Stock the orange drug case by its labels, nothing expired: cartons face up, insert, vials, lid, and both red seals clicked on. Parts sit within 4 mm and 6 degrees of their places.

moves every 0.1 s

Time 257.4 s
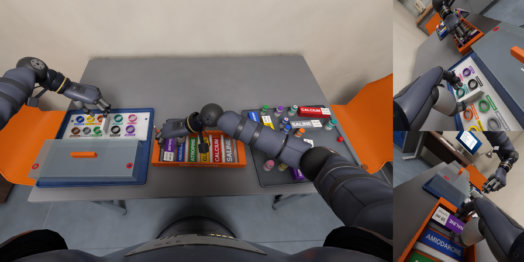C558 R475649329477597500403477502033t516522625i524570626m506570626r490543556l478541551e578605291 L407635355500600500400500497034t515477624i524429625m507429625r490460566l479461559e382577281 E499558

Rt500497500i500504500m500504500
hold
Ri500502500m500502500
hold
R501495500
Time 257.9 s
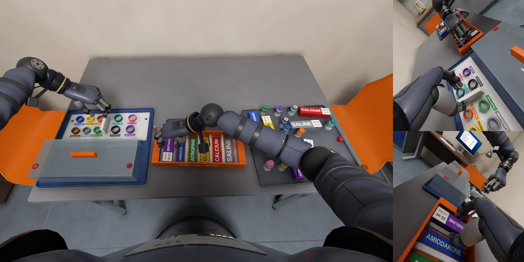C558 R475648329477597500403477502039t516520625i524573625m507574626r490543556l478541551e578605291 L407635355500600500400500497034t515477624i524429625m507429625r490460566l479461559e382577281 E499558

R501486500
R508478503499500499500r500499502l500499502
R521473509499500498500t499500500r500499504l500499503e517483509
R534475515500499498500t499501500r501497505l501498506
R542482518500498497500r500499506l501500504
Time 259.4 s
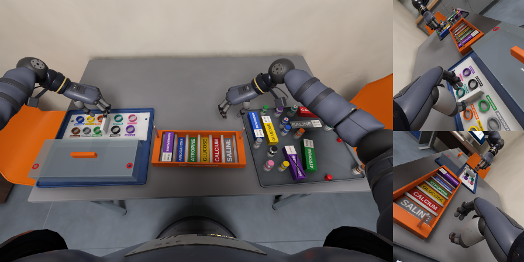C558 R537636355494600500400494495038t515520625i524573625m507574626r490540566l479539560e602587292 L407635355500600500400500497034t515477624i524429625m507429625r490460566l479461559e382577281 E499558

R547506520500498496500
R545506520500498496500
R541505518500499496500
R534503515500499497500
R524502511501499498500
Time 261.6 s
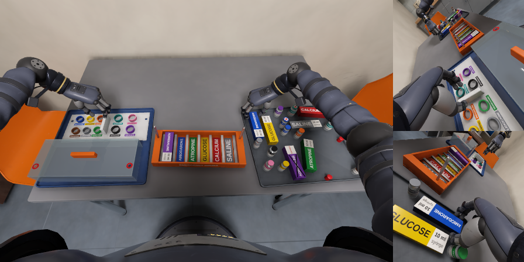C558 R561650365500600499400500492037t515521625i524574625m507573626r490540566l479539560e598586296 L407635355500600500400500497034t515477624i524429625m507429625r490460566l479461559e382577281 E499558

Rt500505500i500495500m500494500
Rt500505500i500495500m500494500
Rt500500499i500494500m500499500
Rt500504499i499499500m500498499
Rt501510498i499498499m500496498r500501498l500501498
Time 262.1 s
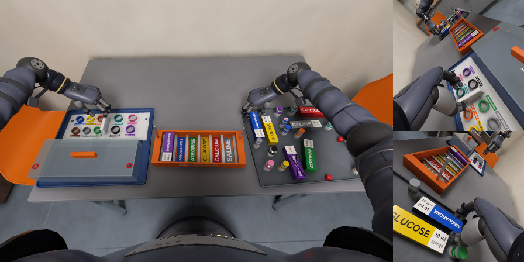C558 R561650365500600499400500492032t515523625i524569626m507569626r490540566l479539560e598586296 L407635355500600500400500497034t515477624i524429625m507429625r490460566l479461559e382577281 E499558

Rt501515497i499496499m499494498r500500497l501500497
Rr500500497l501500497
R500494499i500494499m500493498r500500497l501500497
R500485499r500500497
R497472499r500500497l500500498e511489499
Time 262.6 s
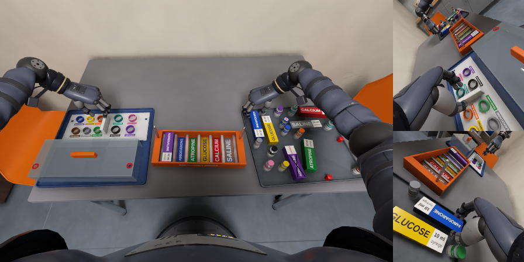C558 R561647365501600499400501493029t515525624i524570626m507569626r490540561l479539556e599585296 L407635355500600500400500497034t515477624i524429625m507429625r490460566l479461559e382577281 E499558

R492460498500500501500r500500497l500500498e514484499
R487452496
R483450493499500501500r500501497l500501498
R476454491499501502500
R468461489499501503500
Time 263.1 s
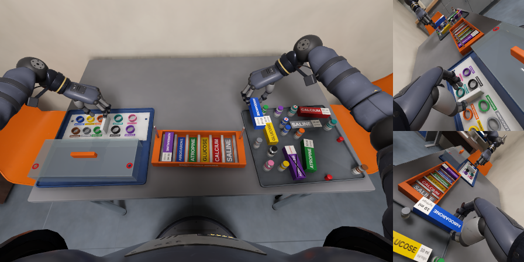C558 R553623362499600499400499493029t515525624i524569626m507569626r491540557l479540553e605577295 L407635355500600500400500497034t515477624i524429625m507429625r490460566l479461559e382577281 E499558

R460473486498501503500r499501499l500501499
R454488484498502504500
R451502483498502504500
R451512483498502504500r500502499l500501499e488512502
R452517483499502504500
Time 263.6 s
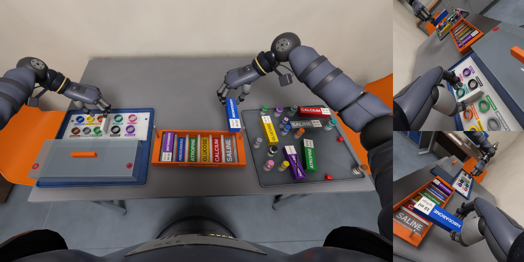C558 R531618355493600497400493496029t515525624i524569626m507569626r490541557l478541552e601581297 L407635355500600500400500497034t515477624i524429625m507429625r490460566l479461559e382577281 E499558

R454521484499502504500
R454523484498501504500
R454523484499501504500
R454523484499502503500
R455522484499502503500
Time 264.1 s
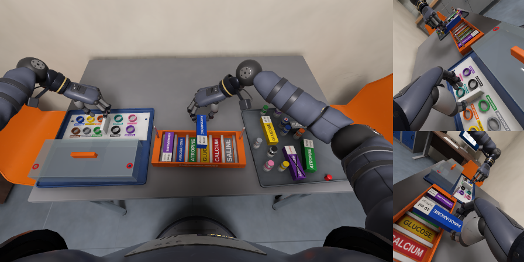C558 R503631345486599494401486500029t515525624i524569626m507569626r490543556l478542551e590591297 L407636355500600500400500497034t515477624i524429625m507429625r490460566l479461559e382577281 E499558

R458518485499502503500e479513501
R464514487499501503500e482510501
R476509491499501503500
R489504496
hold
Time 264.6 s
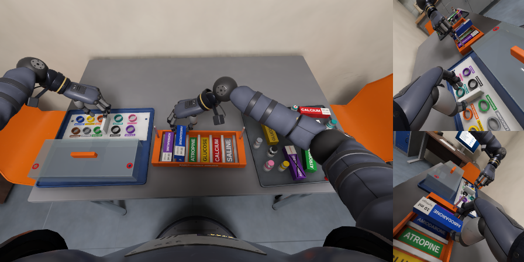C558 R487637340481598493402482502029t515525624i524569626m507569626r490543556l478542551e582596298 L407636355500600500400500497034t515477624i524429625m507429625r490460566l479461559e382577281 E499558

hold
hold
R500505499502500499500
R500511499504500499500
R501516500503500499500
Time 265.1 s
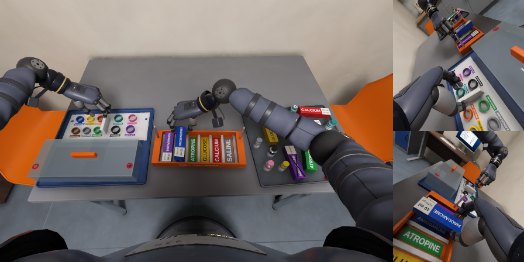C558 R486639340482598495402482502029t515525624i524569626m507569626r490543556l478542551e582596297 L407635355500600500400500497034t515477624i524429625m507429625r490460566l479461559e382577281 E499558

R501517500
R500517500
R500514500
R501509500
R502506500
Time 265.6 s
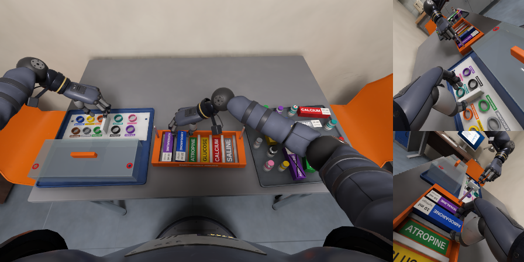C558 R487648340483598496402483501029t515525624i524569626m507569626r490543556l478542551e580599295 L407635355500600500400500497034t515477624i524429625m507429625r490460566l479461559e382577281 E499558

R502503500
R501502500
hold
hold
hold
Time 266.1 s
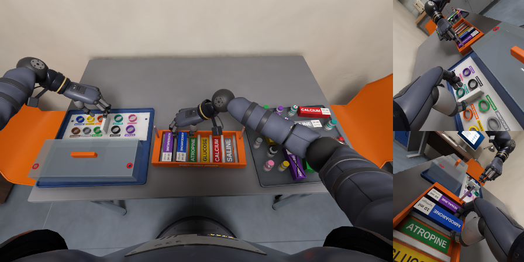C558 R487649340483598496402483502029t515525624i524569626m507569626r490543556l478542551e580600295 L407635355500600500400500497034t515477624i524429625m507429625r490460566l479461559e382577281 E499558

Rt501506499i499497499m499496499
Rt500499500i500499500m500499500
Rt500498500i500502500m500502500
Rt500498500i500503500m500503500
Rt500497500i500504500m500504500
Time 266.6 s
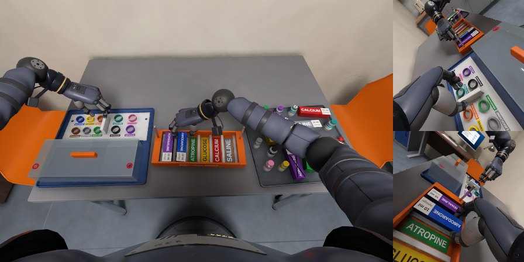C558 R487649340483598496402483501034t515523625i524572626m507571626r490543556l478542551e580600295 L407635355500600500400500497034t515477624i524429625m507429625r490460566l479461559e382577281 E499558

Ri500503500
hold
hold
R500495500
R500486500r500499502l500499501
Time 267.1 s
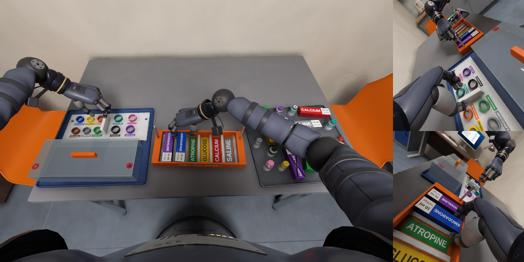C558 R487648340483598496402483501039t515521625i524575626m507574626r490543556l478542551e581599295 L407635355500600500400500497034t515477624i524429625m507429625r490460566l479461559e382577281 E499558

R509479497
R525475490500501499500i500499500r500497504l501498505
R539477485500502498500r500499505l501499503
R547483483500502498500m500499500r500499504e545486483
R549489482500502498500l501498503
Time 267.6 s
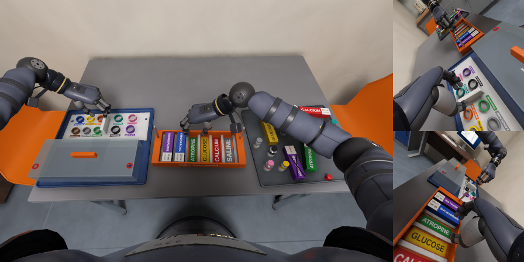C558 R502637334485599498401485504039t515520625i524574626m507574626r490541562l479540555e596594291 L407635355500600500400500497034t515477624i524429625m507429625r490460566l479461559e382577281 E499558

R550492483499503498500r500500502
R550495484499503498500r500500502
R551497485500502497500r500500502l500500502
R551499486500502497500r500500502
R552500488500502498500r500500502
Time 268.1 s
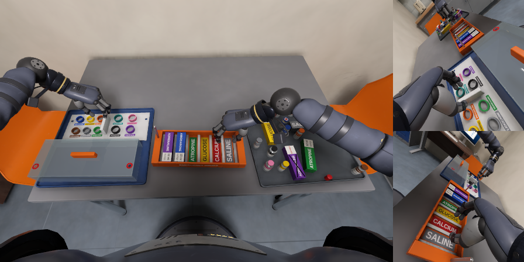C558 R529634326489599499401489509038t515520625i524574626m507573626r490540565l479538559e618586275 L407635355500600500400500497034t515477624i524429625m507429625r490460566l479461559e382577281 E499558

R553501490500502498500l500501501
R553501492500503497500
R553502494500503497500
R553504496500502498500
R553504498500502498500
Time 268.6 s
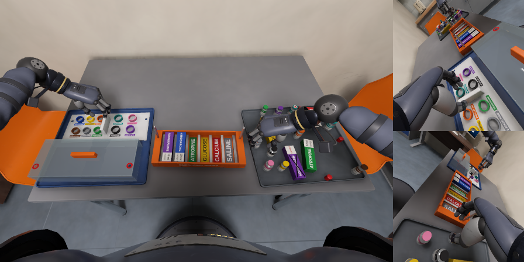C558 R558635322493600500401493513038t515520625i524574626m507573626r490540566l479539560e631574259 L407635355500600500400500497034t515477624i524429625m507429625r490460566l479461559e382577281 E499558

R553504499499503497500
R553504500499503497500e510479484
R553505502500502497500e507482489
R553505503500502498500
R552505503500503498500
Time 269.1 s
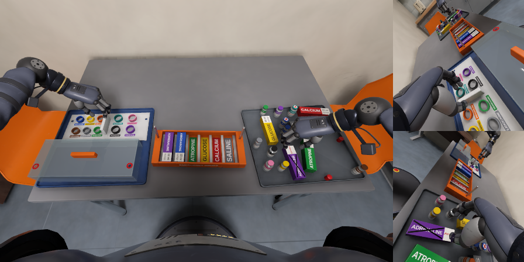C558 R587637322497600500402497518038t515520625i524574626m507573626r490540566l479539560e636564251 L407635355500600500400500497034t515477624i524429625m507429625r490460566l479461559e382577281 E499558

R548504503500502498500
R541503504501502498500
R527502503500501498500
R512501501
hold
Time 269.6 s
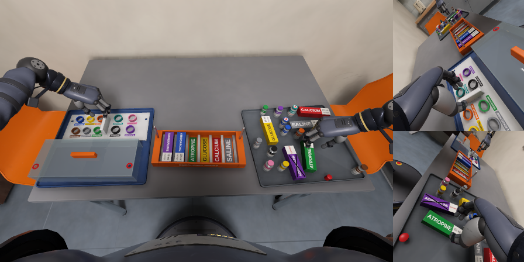C558 R605639323499600500402500521038t515520625i524574626m507573626r490540566l479539560e636562250 L407636355500600500400500497034t515477624i524429625m507429625r490460566l479461559e382577281 E499558

hold
hold
R500511500t500496500i500504500m500504500
R500522501
R500523501
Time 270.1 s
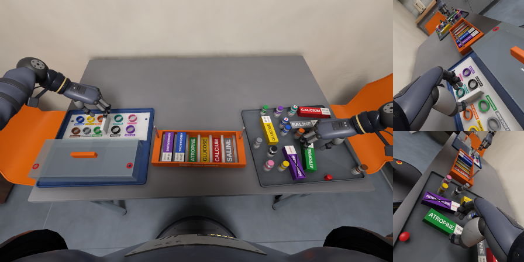C558 R606643324500600500402500521044t515518625i524576626m507576626r490540566l479539560e635565251 L407636355500600500400500497034t515477624i524429625m507429625r490460566l479461559e382577281 E499558

R500517501 L500500500
R500513500
R500510499
R500505499
R500502500
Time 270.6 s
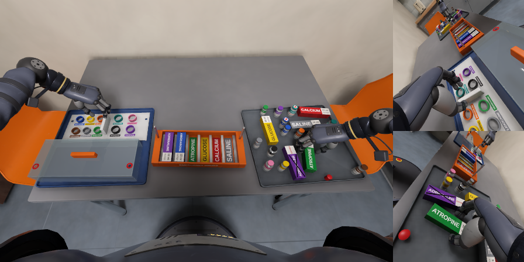C558 R606650324500600500402500521046t515517625i524577626m507577626r490540566l479539560e634569252 L407636355500600500400500497034t515477624i524429625m507429625r490460566l479461559e382577281 E499558

hold
hold
Rt500506500i500494500m500494500
Rt500507500m500493500
Ri500494500
